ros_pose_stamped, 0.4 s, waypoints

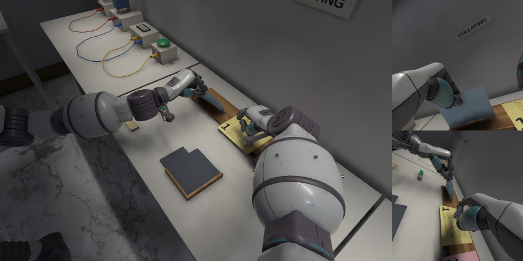R 818 -138 863, 9 15 -98, 48 86 18, 0, tips 44 96 117, 40 136 149, 8 50 80. L 811 113 905, 76 -2 -65, -64 -20 -74, 0, tips 20 -47 155, 25 -65 155, 9 -54 84. Base. Camera 366 -424 1453, 41 53 -75, 79 -61 0
right_pose: {position: {x: 0.8184, y: -0.1379, z: 0.8625}, orientation: {x: 0.252, y: 0.964, z: 0.084, w: 0.026}}
right_gripper: {position: 0.0000}
right_thumb: {thumb_x: 0.0439, thumb_y: 0.0958, thumb_z: 0.1169}
right_index: {index_x: 0.0401, index_y: 0.1363, index_z: 0.1493}
right_middle: {middle_x: 0.0077, middle_y: 0.0498, middle_z: 0.0800}
left_pose: {position: {x: 0.8111, y: 0.1128, z: 0.9049}, orientation: {x: -0.700, y: 0.578, z: -0.331, w: 0.257}}
left_gripper: {position: 0.0000}
left_thumb: {thumb_x: 0.0204, thumb_y: -0.0475, thumb_z: 0.1548}
left_index: {index_x: 0.0249, index_y: -0.0648, index_z: 0.1551}
left_middle: {middle_x: 0.0087, middle_y: -0.0536, middle_z: 0.0837}
base: {forward: 0.0000, left: 0.0000, turn_left: 0.000}

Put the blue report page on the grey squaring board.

right_pose: {position: {x: 0.7488, y: -0.2071, z: 0.8713}, orientation: {x: 0.253, y: 0.963, z: 0.085, w: 0.022}}
right_thumb: {thumb_x: 0.0438, thumb_y: 0.0957, thumb_z: 0.1171}
right_index: {index_x: 0.0400, index_y: 0.1358, index_z: 0.1497}
right_middle: {middle_x: 0.0076, middle_y: 0.0494, middle_z: 0.0807}
left_pose: {position: {x: 0.8012, y: 0.1128, z: 0.9368}, orientation: {x: -0.700, y: 0.578, z: -0.330, w: 0.258}}
left_gripper: {position: 0.0008}
left_thumb: {thumb_x: 0.0223, thumb_y: -0.0631, thumb_z: 0.1501}
left_index: {index_x: 0.0267, index_y: -0.0537, index_z: 0.1516}
left_middle: {middle_x: 0.0087, middle_y: -0.0547, middle_z: 0.0798}
base: {forward: 0.0004, left: 0.0001, turn_left: 0.000}
